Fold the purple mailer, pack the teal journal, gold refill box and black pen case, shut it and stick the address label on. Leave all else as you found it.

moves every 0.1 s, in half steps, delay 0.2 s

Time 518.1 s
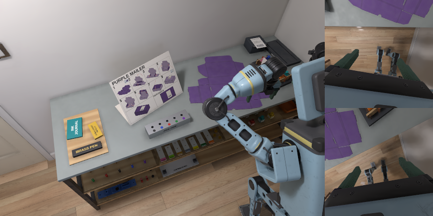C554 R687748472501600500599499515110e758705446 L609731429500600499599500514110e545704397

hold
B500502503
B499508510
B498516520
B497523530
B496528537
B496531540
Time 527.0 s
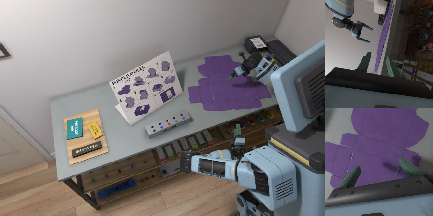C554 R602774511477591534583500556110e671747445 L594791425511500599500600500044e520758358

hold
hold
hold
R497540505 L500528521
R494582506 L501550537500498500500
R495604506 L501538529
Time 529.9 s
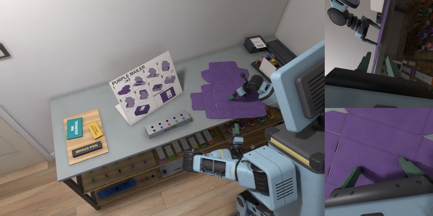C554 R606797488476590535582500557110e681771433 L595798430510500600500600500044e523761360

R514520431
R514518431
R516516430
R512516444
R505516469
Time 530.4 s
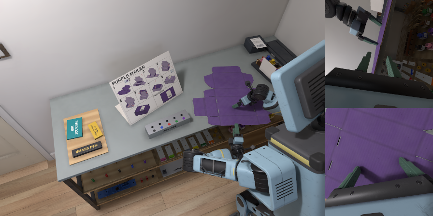C554 R610796471476590536582500557110e687779426 L595798430510500600500600500044e523761360

hold
L498500501
R500516494495500497500
R500494494 L498500507500502500489
R500458494 L498500521500506500500e498486513
R513440502483508499490 L495500531500508500479e497480518
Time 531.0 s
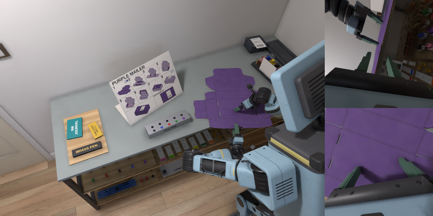C554 R611796466476591535583500556110e688782423 L594798430510500600500600500044e523761360

R541460510458522500500 L495500533500508500500
R560486517443536499490e512462546 L495500525500506500478
R564490518440544495500e551438576
R566484517443548492492e567424582 L499500502
R563478514446552489500e560426567
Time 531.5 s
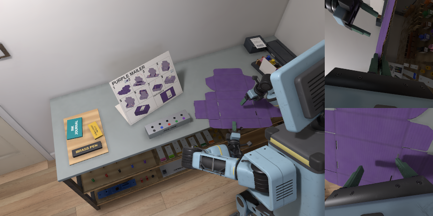C554 R620788468482598509592514537092e686776430 L593798437516500599500600500003e522757363

R557476514448554487493e549432552
R550472514450554486500e540436542
R544468514454556485494e533442534
R538464515455558484500e527446527
R531460518455558484493e519450521
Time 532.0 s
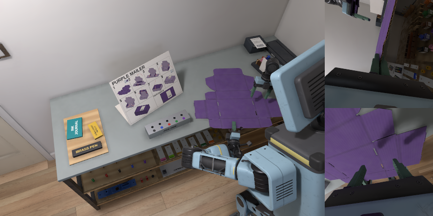C554 R635781472487594469598508483071e700757446 L593798437516500599500600500003e522757363

R524456518455556484500e514454519
R519454519456556486494e511460515 L503496489506500500500
R513450523456558486500e509462514 L506488467517498501500
R506446525454558487500e508458512 L507482450527496500500
R503446529454558487500e512454513 L508484445532496501500
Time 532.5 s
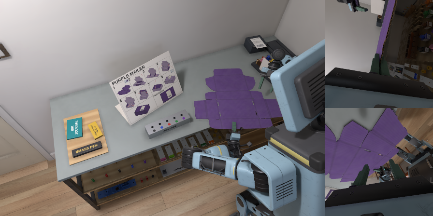C554 R642770477475578442574477437058e705744452 L594797435516497599500600503003e522757363

R502442533455556489500e514450512 L509484447532496501500
R499438536454556493500e512464507 L509486447532496501500
R497432539453556496497e507480504 L509488447532496501500
R498432540449554497500e509488501 L509490447530496501500
R498428542448552501500 L507490448530496501500e516534472
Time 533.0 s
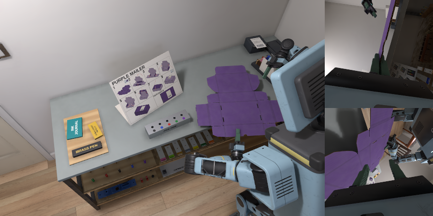C554 R643754486448554434531440426058e708733455 L596793421512470595498595530003e525765358

R501424544447552504500 L507488448530498501500e517536459
R504440534458540505500 L507488448532496503500e519534459
R503472516480518504500 L507490450530496503500e520532471
R499494504494504502500 L507492462523496501500
L503496482
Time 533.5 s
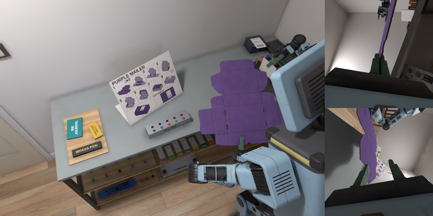C554 R643737496421527445505413451055e713731455 L598790407510446583494583555003e530774350

hold
hold
hold
L500498500502500499500
R499502498
L500500500
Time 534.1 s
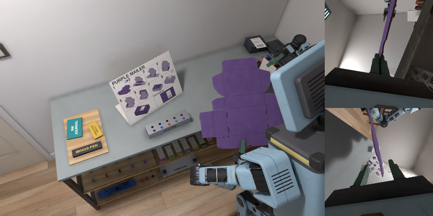C554 R643737497421526445505413451055e713731455 L598789403509440580494579561003e532777348

hold
hold
hold
R476508484500500500497
R453514470
R445516463499500498500
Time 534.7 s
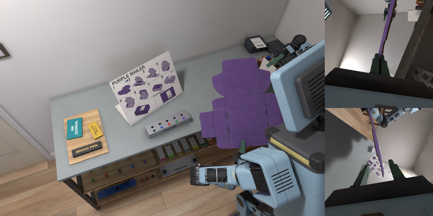C554 R642737496421526445505413451055e713731455 L598789403509440579494579561003e532777348

R445516465499500498495
R447516464
R447518464
R447518464
R450516465
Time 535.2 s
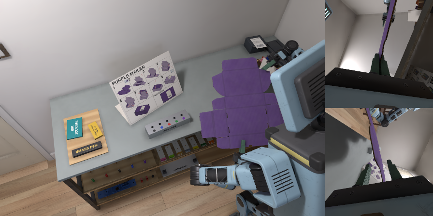C554 R629741487421527445504413452047e713738453 L598789403509440579494579561003e532777348

R468508478
R489504493500502500497
hold
R502500499500500500460
R500500500500500500460
